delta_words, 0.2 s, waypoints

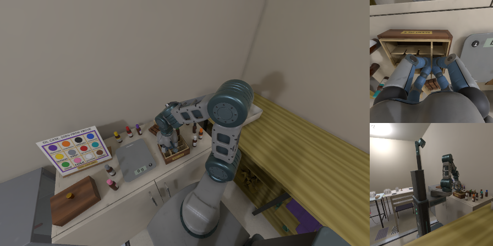R -99 630 435, -8 99 15, -95 -12 27, 3, tips 0 -11 156, 11 0 156, 0 11 156, -11 0 156. Base. Camera 712, 0 71 70, 100 0 0

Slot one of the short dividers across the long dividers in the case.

R down 3 close 3t500499500i500500501m500499500r501500500 B500500500
